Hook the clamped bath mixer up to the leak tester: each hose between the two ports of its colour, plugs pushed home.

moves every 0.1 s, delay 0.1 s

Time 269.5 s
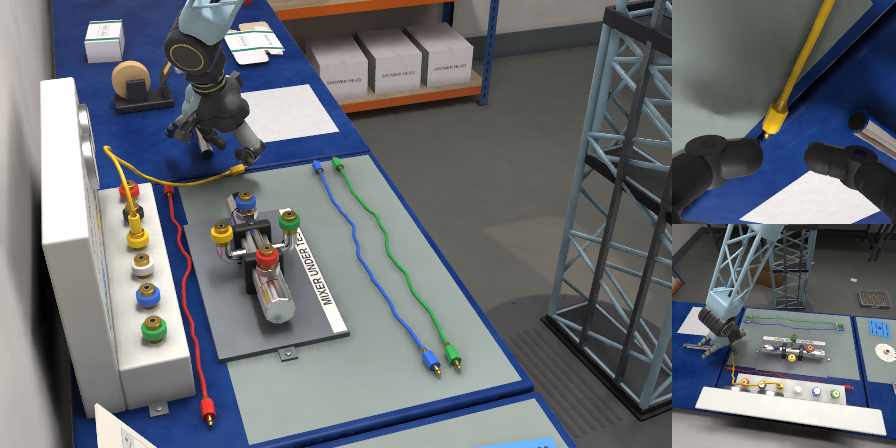C535 R452686578510593535419487558028t500473658i530624657m500524660r470623658e506533511

R500512500
R499514500
R500516500
R500515500e501517500
R500513500
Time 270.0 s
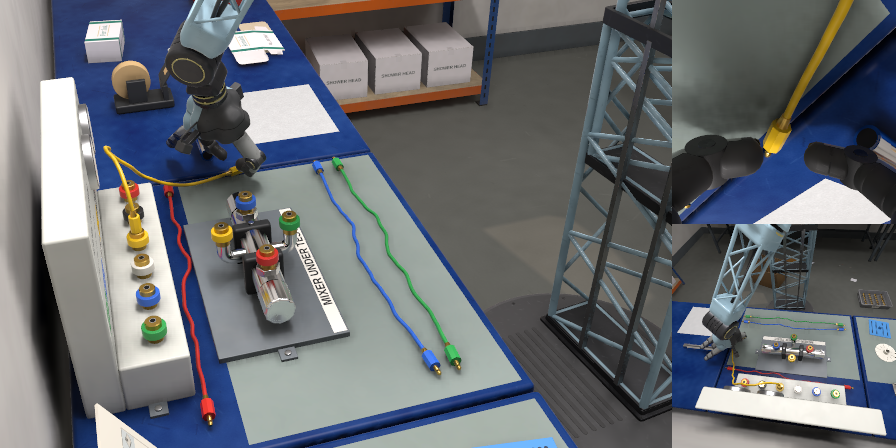C535 R452692578510593535419487558028t500473658i530624657m500524660r470623658e506539512

R501511500
R500507500
R500505500
hold
hold
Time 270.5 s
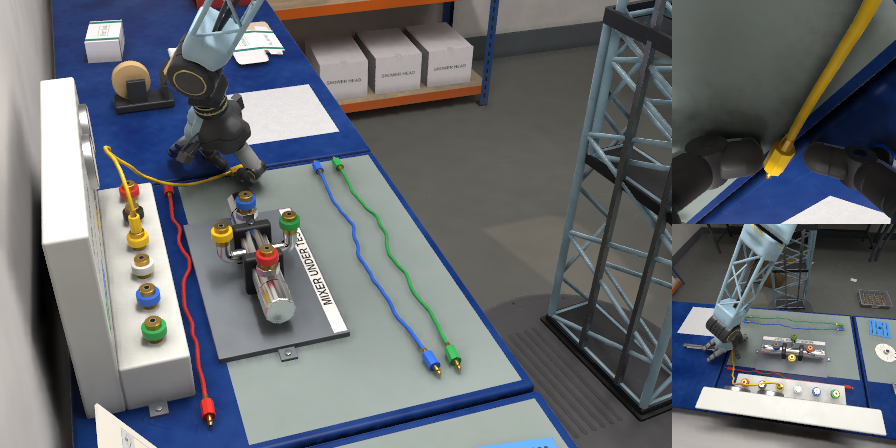C535 R452697578510593535419487558028t500474657i530624657m500524660r470623658e506543512

Rt500499502
hold
Rt500500502m500498500
Rt500503502m500495500
Rm500495500
Rt500503501m500495500
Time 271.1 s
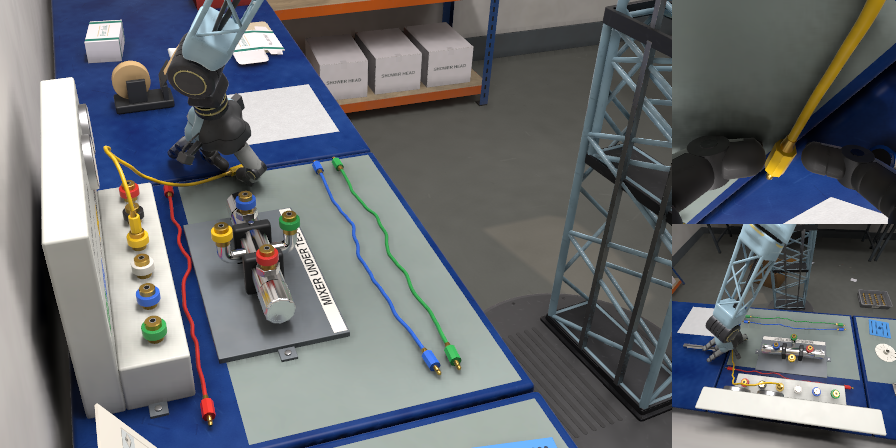C535 R452697578510593535419487557023t500476657i530624657m500522660r470623658e506543513

Rt500502501m500495500
Rt500502501m500495500
Rt500502501m500495500
Rt500498501m500499499
Rt500506497i500497503m500487492r500499500
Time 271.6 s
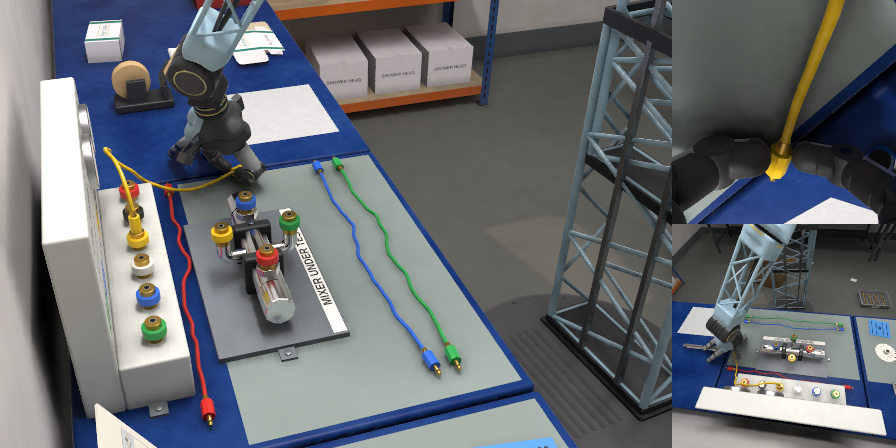C535 R452697578510593535419487558013t500479657i530624657m500515660r470623658e506543513

Rt500514492i500493506m500475483r500496503
R500500500t500520488m500469477r500493506
R499491499499500501500t500520488i500492506m500471479r500494505
R498479496498500503500t500523487i500492506m500469478r500495504
R497466490496499505500t500520488i500492506m500472481r500494504
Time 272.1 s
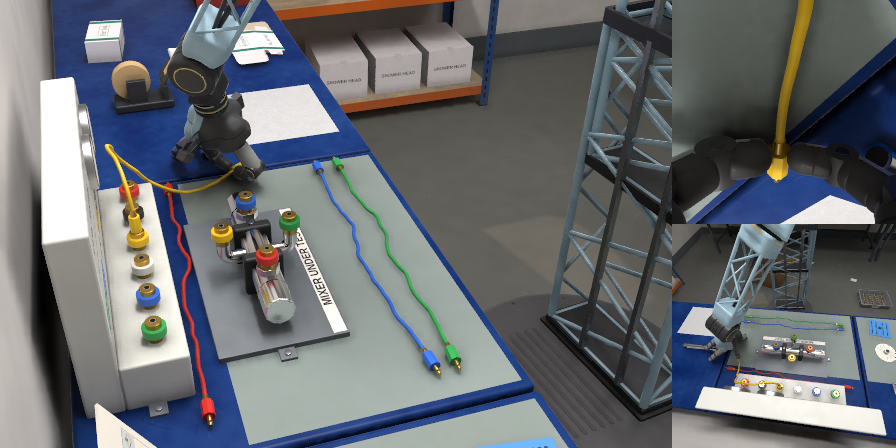C535 R452695578509594534419487558010t500480657i530616664m500512658r470614666e506542513

R499460484494497507500t500517490i500492505m500476485r500492505
R499460477495496511500t500513492i500492505m500480488r500494504e503438499
R501463472497495516500t500514492i500492505m500479487r500499500e507439498
R503469468500495518500t500516490i500492505m500476484r500504497
R504474470504495519500t500514492m500479488
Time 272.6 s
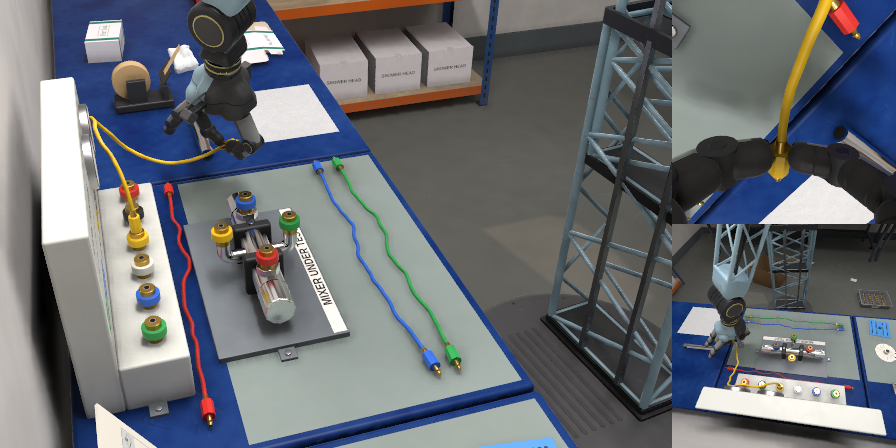C535 R451675567486595527420474553009t500480657i530603673m500513660r470602674e507513513

R504479471505495520500t500517489i500497501m500474483r500506496e508470498
R503481469506494521500t500519487m500471480r500507496e509479492
R503481466504492522500t500522485m500468476e509488489
R505482462501489521500i500498501m500467475
R505483460496487518500t500524484i500497501m500466474
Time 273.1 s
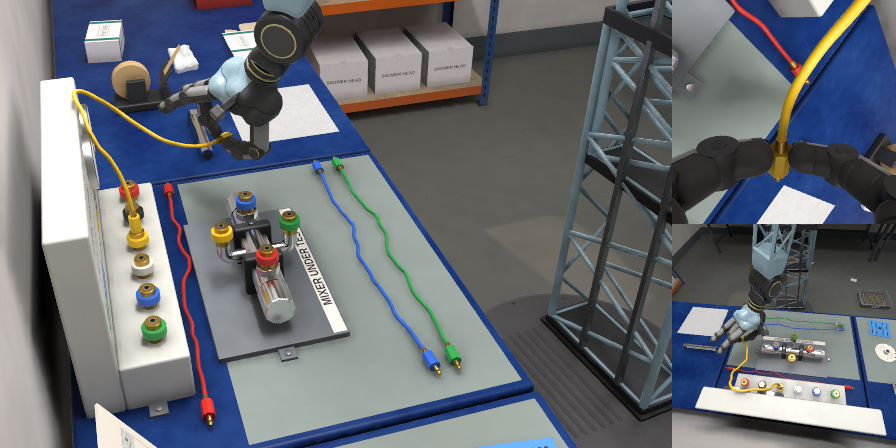C535 R452664550449581530430441541009t500481658i530599675m500513660r470606672e511497510

R504485463490485513500i500497501
R503488466485483507500
R502490471482484502500
R502492475481485498500
R501493479480487497500e486491561
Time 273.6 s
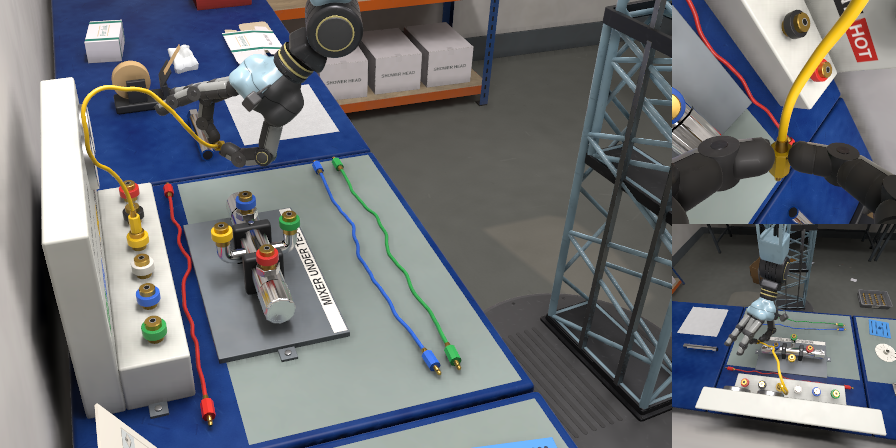C535 R454656530433574498430438536009t500481658i530595676m500513660r470607671e507490525

R501494481480488496500e490495550
R503496482480488495500e491500545
R503497483480489494500e491504548
R503497484479489494500e490510558
R502497484478490494500e491516567
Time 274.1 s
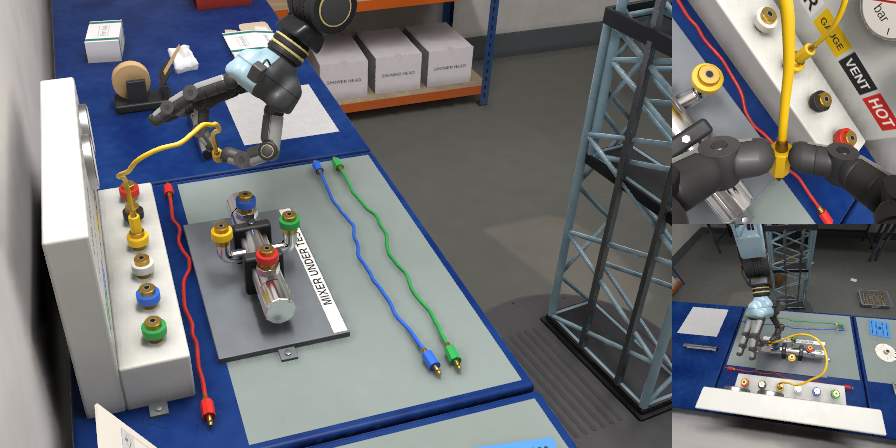C535 R455653518443571459418457539009t500481658i530595676m500513660r470607671e502488549

R502497483477491494500e492524569
R501498481476491494500e493532562
R502499480477492495500e494538552
R503500479478493497500
R503503479480494499500
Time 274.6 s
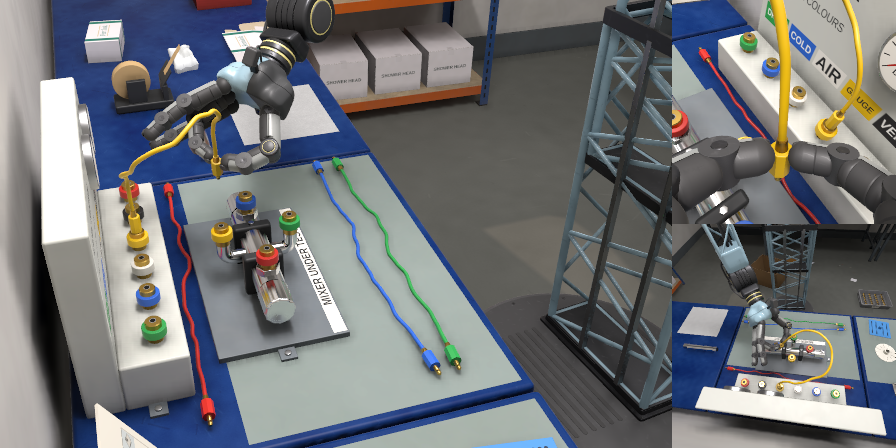C535 R457650506457552426410481539009t500481658i530595676m500513660r470607671e499499578

R503508478483494502500
R502514481486495503500
R502520486490497502500
R502521493494499501500
R501513497498500501500t500522484i500498501m500468478
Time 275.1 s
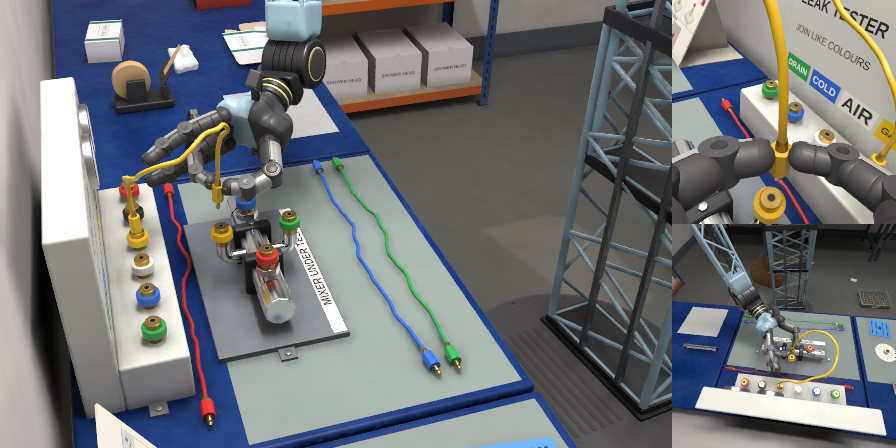C535 R459656496463531412407488535009t500481658i530595676m500513660r470607671e497521586

Rt500519487i500493503m500472483r500498501
Rt500516490i500492503m500477487r500497502
R501501501500500500500t500513492i500495502m500482491
Ri500501500m500483491r500502498
Ri500504499r500503498
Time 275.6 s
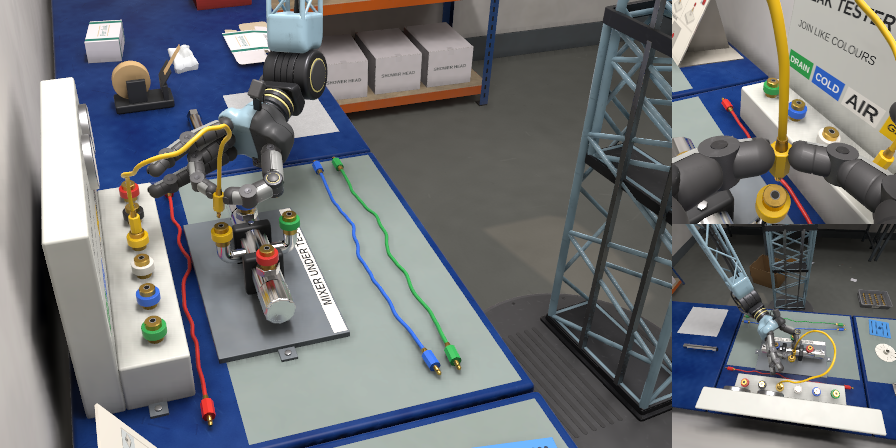C535 R459658495463530412407487535009t500481658i530589679m500513661r470603673e496526586

hold
Rt500512492i500503499r500505497
hold
hold
hold
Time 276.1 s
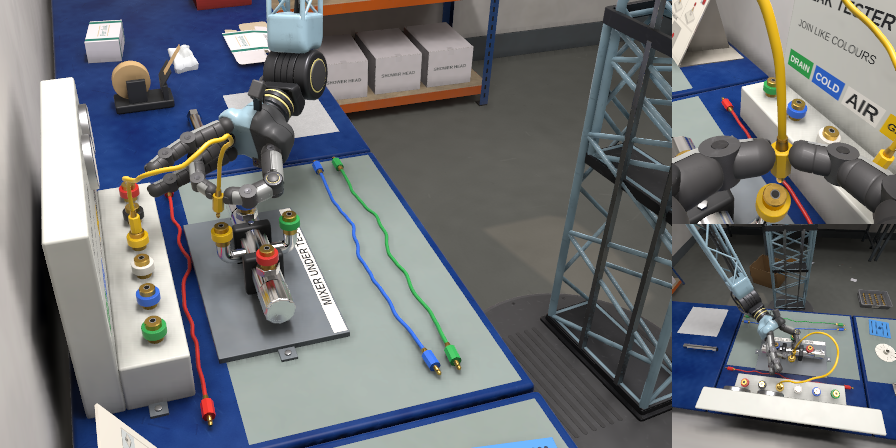C535 R459658495463530412407487535009t500482658i530593677m500513662r470606672e496526586

R499500501499500498500
R499501502497500496500
R499503502497500495500
R499504502497500496500
R499504502497500496500
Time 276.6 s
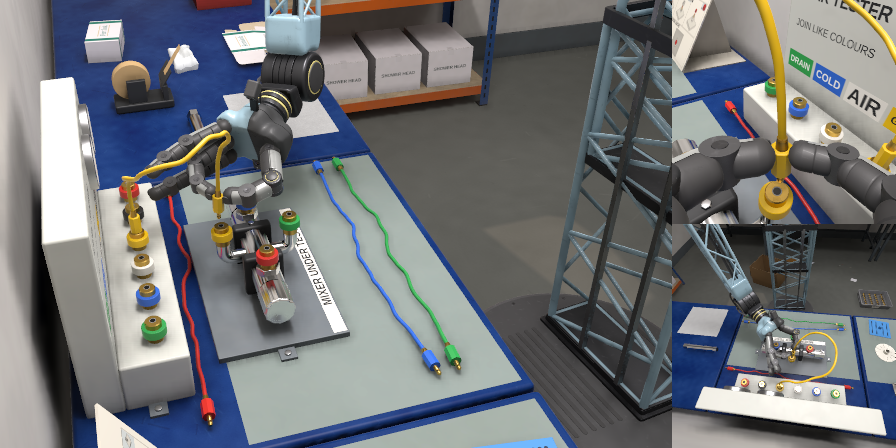C535 R458659496464529411407494536009t500482658i530594677m500513662r470607671e496527587

R499506502497500496500
R499507501498500497500
R500507500
R501505499
R500504500
